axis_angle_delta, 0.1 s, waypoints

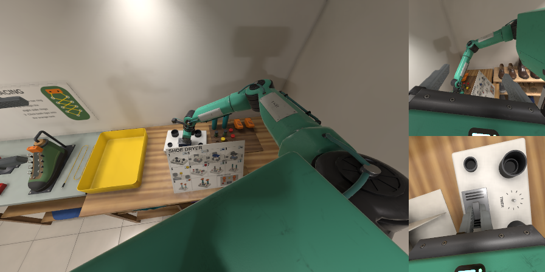R 662 -161 126, 14 27 -95, 89 -46 0, 13. L 430 204 663, -10 -99 -11, -92 13 -37, 110. Base. Head -27 52. Camera 123 -34 857, 55 -28 -79, -46 -89 0

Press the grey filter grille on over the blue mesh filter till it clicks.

right position: 0.0 0.0 0.0; rotation: -1.00 -0.08 -0.01 0.3; gripper: 0.9
left position: 0.1 0.1 0.0
base: 0.0 0.0 0.0
head: 0.2 -0.3
